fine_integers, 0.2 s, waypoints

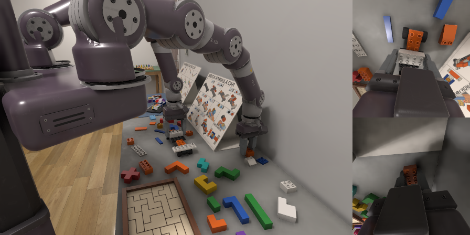R 570 -254 17, -1 0 -100, 89 -46 -1, 30. L 451 37 54, 0 0 -100, 88 -47 0, 71. Base. Camera -133 -529 447, 67 64 -37, 68 -73 -3
56995,-25450,1694,-26790,-16349,91,3043,45132,3697,5425,-26917,-16156,24,7058,0,0,0

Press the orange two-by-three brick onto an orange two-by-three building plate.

57017,-25428,2648,-26790,-16350,91,0,45138,3619,6329,-26918,-16155,25,7058,1,5,2
